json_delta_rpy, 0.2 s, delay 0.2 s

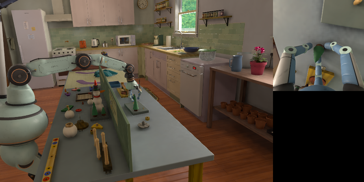R 700 -197 19, 16 -5 -99, -67 73 -15, 40, tips 0 -28 147, 24 14 146, -24 14 146. Base. Camera -349 -1316 554, 66 69 -30, 71 -70 -5

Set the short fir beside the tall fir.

{"arm": {"grip": 0.07, "thumb": {"thumb_x": 0.0, "thumb_y": 3.7, "thumb_z": -4.4}, "index": {"index_x": -6.0, "index_y": -3.0, "index_z": -5.4}, "middle": {"middle_x": 5.7, "middle_y": -3.2, "middle_z": -5.3}}}
